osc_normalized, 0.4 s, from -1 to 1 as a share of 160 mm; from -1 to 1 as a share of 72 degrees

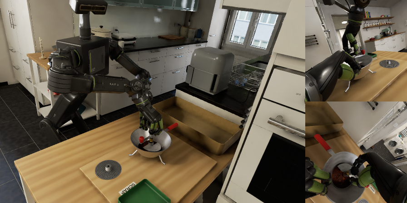R 553 -253 974, -1 -1 -100, 99 -12 -1, 38, tips 15 20 124, 24 73 125, 6 73 125, -10 40 66, -21 39 59. L 481 -186 930, 7 -72 -69, -62 51 -59, 0, tips 14 -42 123, 24 -49 124, 5 -53 124, -10 -43 56, -22 -42 51. Base. Camera 766 -1016 1527, -25 86 -45, 94 33 10

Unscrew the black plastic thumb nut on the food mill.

[0.010, 0.000, 0.005, -0.010, -0.012, -0.630, 0.20, 0.000, 0.000, 0.000, 0.000, 0.000, 0.000, 0.000, 0.000, 0.000, 0.000, 0.000, 0.000, 0.000, 0.000, 0.000, 0.000, 0.000, 0.000, 0.000, 0.000, 0.000, 1.00, 0.000, 0.000, 0.000, 0.000, 0.000, 0.000, 0.000, 0.000, 0.000, 0.000, 0.000, 0.000, 0.000, 0.000, 0.000, 0.000, 0.000, 0.000]
